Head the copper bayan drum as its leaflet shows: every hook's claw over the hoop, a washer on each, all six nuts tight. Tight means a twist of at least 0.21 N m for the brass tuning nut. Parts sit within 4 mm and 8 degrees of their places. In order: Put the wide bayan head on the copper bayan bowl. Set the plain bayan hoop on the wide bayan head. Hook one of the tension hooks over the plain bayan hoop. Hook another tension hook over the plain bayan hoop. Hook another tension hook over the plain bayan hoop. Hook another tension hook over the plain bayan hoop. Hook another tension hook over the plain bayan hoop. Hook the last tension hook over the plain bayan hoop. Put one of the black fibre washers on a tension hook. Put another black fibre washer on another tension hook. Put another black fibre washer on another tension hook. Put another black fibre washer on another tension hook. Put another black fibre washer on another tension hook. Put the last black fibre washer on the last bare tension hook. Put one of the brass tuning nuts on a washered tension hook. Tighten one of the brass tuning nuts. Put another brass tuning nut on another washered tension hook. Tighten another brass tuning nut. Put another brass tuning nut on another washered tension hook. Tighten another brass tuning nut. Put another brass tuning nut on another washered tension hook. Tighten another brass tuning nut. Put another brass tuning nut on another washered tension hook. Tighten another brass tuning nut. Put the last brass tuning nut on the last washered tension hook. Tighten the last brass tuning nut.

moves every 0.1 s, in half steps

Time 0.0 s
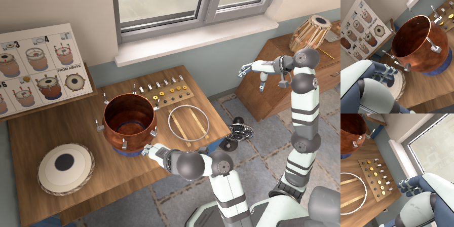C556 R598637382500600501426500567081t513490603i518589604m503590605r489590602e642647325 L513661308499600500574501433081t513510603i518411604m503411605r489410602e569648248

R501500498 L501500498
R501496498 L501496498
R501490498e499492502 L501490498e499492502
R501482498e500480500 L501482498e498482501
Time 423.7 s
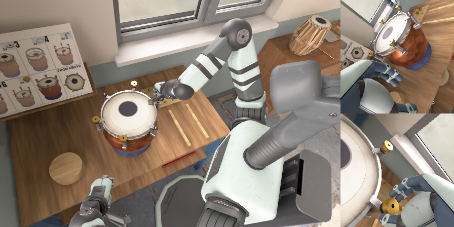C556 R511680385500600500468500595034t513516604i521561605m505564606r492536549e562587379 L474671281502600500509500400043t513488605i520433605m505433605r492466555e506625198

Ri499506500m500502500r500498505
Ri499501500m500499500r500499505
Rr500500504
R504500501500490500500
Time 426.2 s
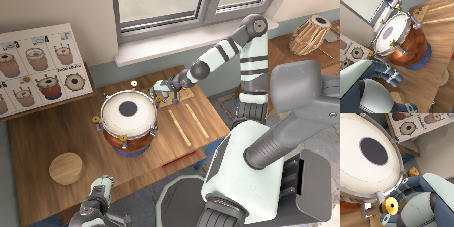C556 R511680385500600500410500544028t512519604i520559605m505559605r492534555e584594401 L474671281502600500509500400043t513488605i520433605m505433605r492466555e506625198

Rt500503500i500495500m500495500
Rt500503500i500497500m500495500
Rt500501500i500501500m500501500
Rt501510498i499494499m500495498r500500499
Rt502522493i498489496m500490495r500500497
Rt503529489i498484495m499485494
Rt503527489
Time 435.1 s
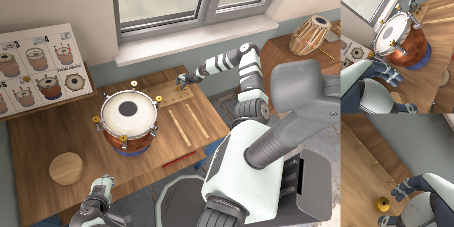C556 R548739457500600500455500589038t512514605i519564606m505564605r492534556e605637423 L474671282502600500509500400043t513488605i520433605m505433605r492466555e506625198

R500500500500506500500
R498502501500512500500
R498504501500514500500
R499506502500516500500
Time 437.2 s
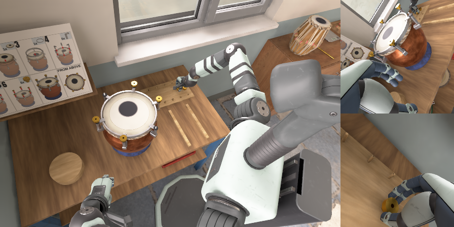C556 R547746459500600500478500597022t512521605i520555606m505556606r492534556e591639423 L474671281502600500509500400043t513488605i520433605m505433605r492466555e506625198

Rt500502499i500498499m500499499
Rt501508498i499494498m500497498r500500499
Rt501516496i499492497m500496497r500500497
Rt501515497i499493498m500495498
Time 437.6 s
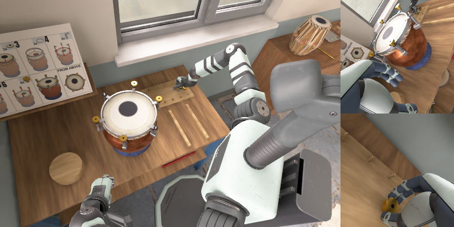C556 R547746459500600500478500597020t512521604i521553605m505555605r492534554e591639423 L474671282502600500509500400043t513488605i520433605m505433605r492466555e506625198

Ri499493498
Rt502513497r500500498
Rm500494498r500500498
Rr500500498
hold
R502496499r500500498
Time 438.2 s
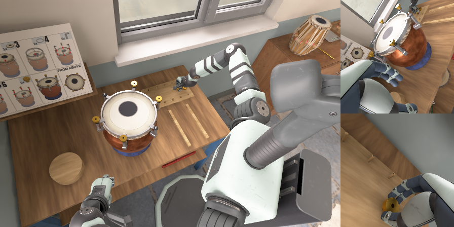C556 R547746459500600500478500597020t513522604i521554605m505555605r492534551e591639423 L474671282502600500509500400043t513488605i520433605m505433605r492466555e506625198

R501482498
R501464498
R497450495500498500500r500501498e529482499
R489444490500494500500
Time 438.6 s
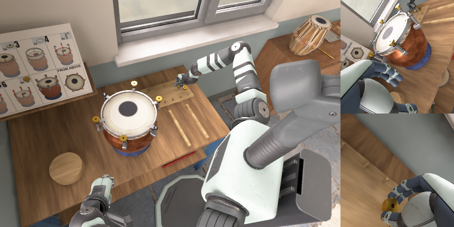C556 R546738458500600500477500597020t513522604i521554605m505555605r492535548e595637423 L474671282502600500509500400043t513488605i520433605m505433605r492466555e506625198

R477440483500488500500
R466438474500484500500
R451428463500478500500r500501499
R438414454502472499500
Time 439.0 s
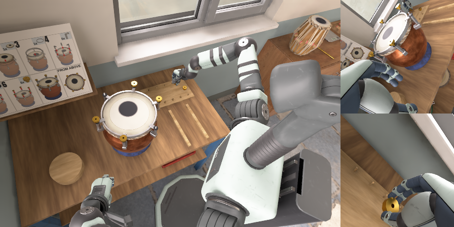C556 R537724452499600500463500593020t513522604i521554605m505555605r492535547e598630422 L474671282502600500509500400043t513488605i520433605m505433605r492466555e506625198

R433404449502468499500
R430400446500466500500
R428398444500466500500e479450483
R426398445499466498500
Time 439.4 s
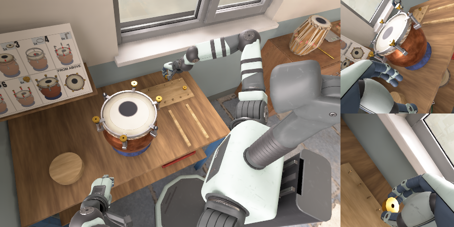C556 R521702440500600500441499581020t513522604i521554605m505555605r492536547e595619419 L474671281502600500509500400043t513488605i520433605m505433605r492466555e506625198

R426400447499466498500
R426400445500466500500
R423402442501466502500
R418408441500464500500
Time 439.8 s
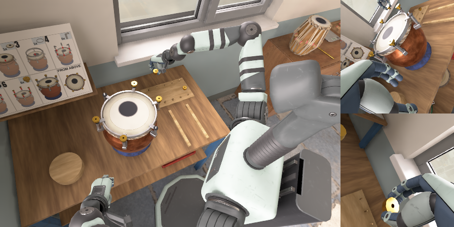C556 R504681428500600501422499563020t513522604i521554605m505555605r492536547e589607412 L474671281502600500509500400043t513488605i520433605m505433605r492466555e506625198

R411422434498462501500
R405438430498462501500
R398456427500464500500
R395472424500464500500e412498463
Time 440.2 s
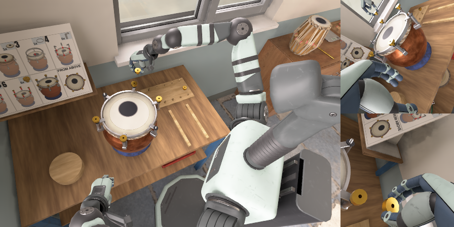C556 R482669413501600500408500538020t513522604i521554605m505555605r492536547e574600403 L474671281502600500509500400043t513488605i520433605m505433605r492466555e506625198

R395488424501466502500
R401500429499468502500
R411506434498470501500t501515496i498492498
R423506443500476500500t502517495i498491497m500493497
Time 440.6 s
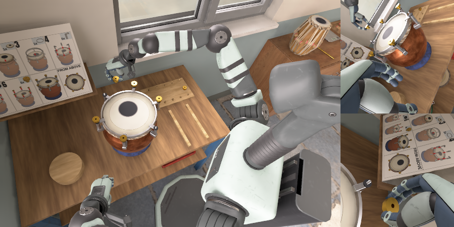C556 R461669397501600500401501515020t513522604i521554605m505555605r492536547e556603395 L474671281502600500509500400043t513488605i520433605m505433605r492466555e506625198

R437508454501480502500i498490497
R451510463501484502500t502517495
R469516477501490502500
R485520489501494502500
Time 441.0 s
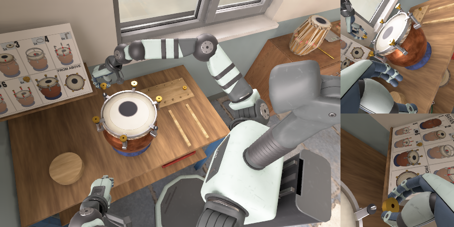C556 R451672390500600501400500505020t513522604i521553605m505555605r492536547e545608388 L474671281502600500509500400043t513488605i520433605m505433605r492466555e506625198

R495512497
hold
R504498501
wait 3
R505500503
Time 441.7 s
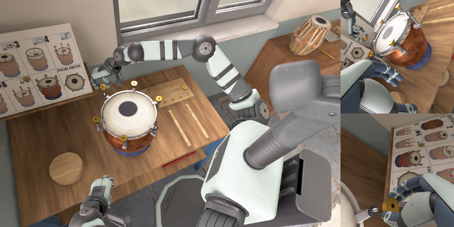C556 R450673390500600501400500504020t513522604i521553605m505555605r492536547e544609387 L474671281502600500509500400043t513488605i520433605m505433605r492466555e506625198

R505500505
hold
hold
hold
R506500498498500501500
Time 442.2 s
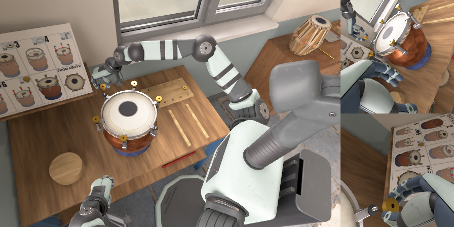C556 R450674390500600501400500505020t513522604i521553605m505555605r492536547e545609388 L474671281502600500509500400043t513488605i520433605m505433605r492466555e506625198

R507502494496500499500
R508502492496500499500
R507504494
R507506496496500501500
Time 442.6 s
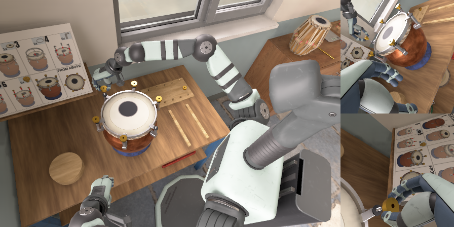C556 R451675389500600498400500505020t513522604i521553605m505555605r492536547e545609388 L474671281502600500509500400043t513488605i520433605m505433605r492466555e506625198

R507508494
R505508497
R502506501498500501500
R499504504
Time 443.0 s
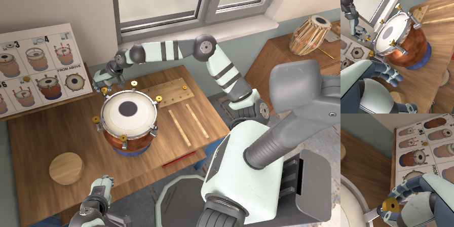C556 R451677388500600496400500505020t513522604i521553605m505555605r492536547e545610390 L474671281502600500509500400043t513488605i520433605m505433605r492466555e506625198

R499504504
R501504502
R501502502
R501502502
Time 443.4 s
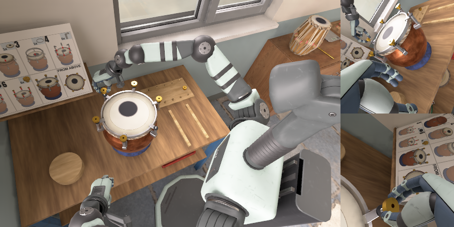C556 R451678389500600496400500505020t513522604i521553605m505555605r492536547e544611389 L474671281502600500509500400043t513488605i520433605m505433605r492466555e506625198

R503502503
R503502503
R502504501
R502506499
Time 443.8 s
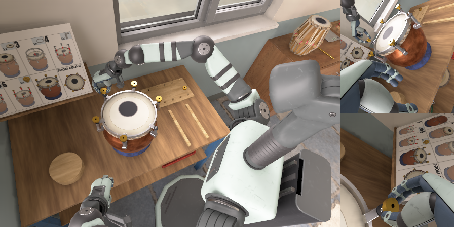C556 R450679389500600496400500505020t513522604i521553605m505555605r492536547e544612389 L474671281502600500509500400043t513488605i520433605m505433605r492466555e506625198

R504506499
R504504501
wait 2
R502500501t501510498i499495499m500496499
Rt500501500i500499500m500499500
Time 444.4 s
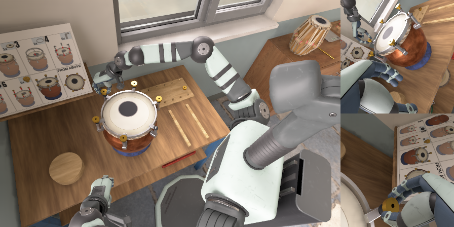C556 R450680389500600496400500505021t513521605i521554606m505555605r492536547e544612390 L474671281502600500509500400043t513488605i520433605m505433605r492466555e506625198

Rt500499500i500501500m500501500
hold
Rt500500499i500501500m500501500
Rt500499500i500501500m500502500
Rt500496500i500505500m500505500
Rt500496500i499507500r500499504
Rt500498500i499505500m500503500r500498505
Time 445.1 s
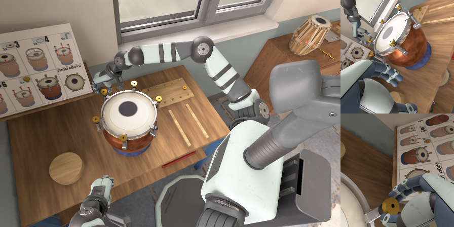C556 R450680389500600496400500505030t512517605i521559606m505560605r492536547e544612390 L474671281502600500509500400043t513488605i520433605m505433605r492466555e506625198

Rr500498506
R500498492502500499500t500501500r500499505
R491498473506500500500
R495496466506500500500t500504500i500497500m500498500r500500502
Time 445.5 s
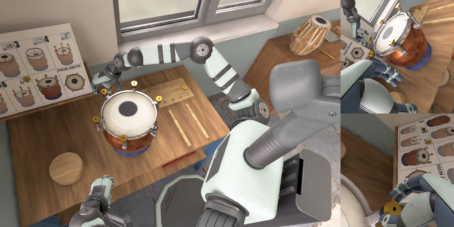C556 R449680386500600498400500504032t512517604i520561606m505561605r492534554e542612388 L474671281502600500509500400043t513488605i520433605m505433605r492466555e506625198

R520496474504500501500i500497499m500499500
R535498509t501508499i500495499m500497500r500500499
R529500563t500502500i500499500r500500501
R504500580t500502500i500499500m500499500
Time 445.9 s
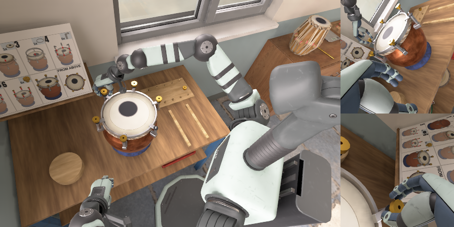C556 R453679388499600500400499504026t513523604i520558605m506565606r492534554e546610390 L474671281502600501509500400043t513488605i520433605m505433605r492466555e506625198

R481504555t500504499i499497500m499491498r500500499
R472502497t501509498i498489498m499494498r500500497
R481500443t500498500i500499500m500499500r500500501e474510472
R504498427r500500502
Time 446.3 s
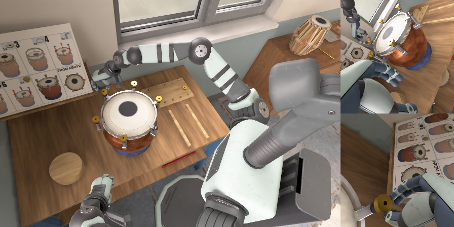C556 R449680391500600500400500505019t506523603i519554605m505556604r492534554e542613388 L474671282502600500509500400043t513488605i520433605m505433605r492466555e506625198

R526498442t506497501r500500502
R533496491t508503500
R526498559t503502500
R505500581t501501500
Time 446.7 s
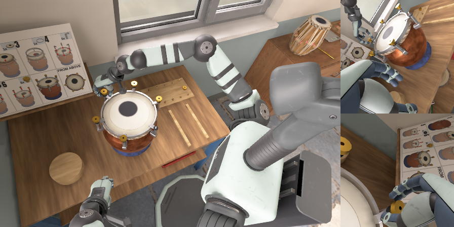C556 R453679387499600500400499503028t513520604i520557605m507564607r492534556e546610390 L474671280502600501509501400043t513488605i520433605m505433605r492466555e507625198

R482504556m498492498
R474502503
R481498443m500499500
R503498425
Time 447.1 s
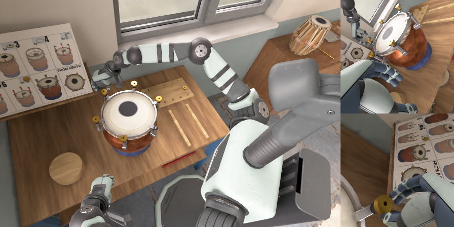C556 R449680391500600500400500505026t508518604i520558605m505557605r492534556e542613388 L474671282502600500509500400043t513488605i520433605m505433605r492466555e506625198

R527496443
R535496499t505506500
R527500563t501502500
R503502584
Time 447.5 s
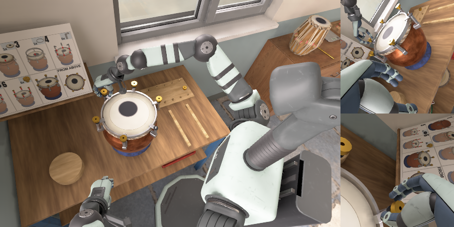C556 R453679387499600500400499503027t513521605i520557605m507564607r492534556e546610390 L474671280502600501509501400043t513488605i520433605m505433605r492467555e506625198

R482504558
R473502499i498494499
R481498441i499499500
R504498427e492494484
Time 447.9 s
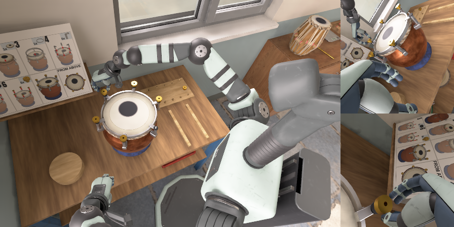C556 R449680391500600500400500505026t507519604i520557605m505558605r492534556e542613387 L474671282502600500509500400043t513488605i520433605m505433605r492466555e506625198

R527496445
R535496499t506506500
R526500561t501502500
R505502581
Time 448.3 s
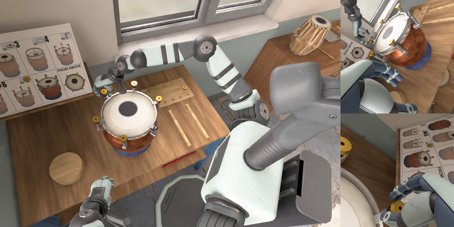C556 R453680387499600500400499503027t513521605i520558606m507564607r492534556e546611391 L474671280502600501509501400043t513488605i520433605m505433605r492466555e506625198

R482504558
R473502501t500499500i499494499
R481498441
R494496427
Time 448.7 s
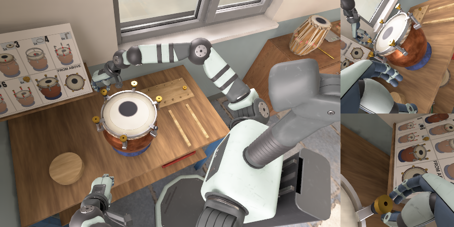C556 R449681391500600500400500505027t508518605i520557605m505558605r492534556e542613388 L474671282502600500509500400043t513488605i520433605m505433605r492466555e506625198

R500496451t505503500i501500500
Rt506508499i500501500
Rt502503500
Rt500501500
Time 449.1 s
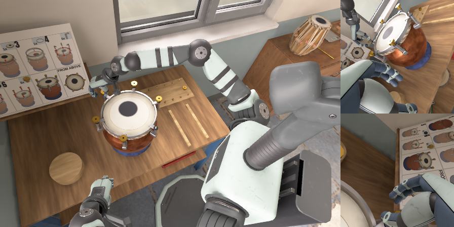C556 R448680384500600500400500504024t513521604i520558605m505557605r492534556e541612386 L474671281502600501509500400043t513488605i520433605m505433605r492466555e506625198

hold
hold
R504496499
hold
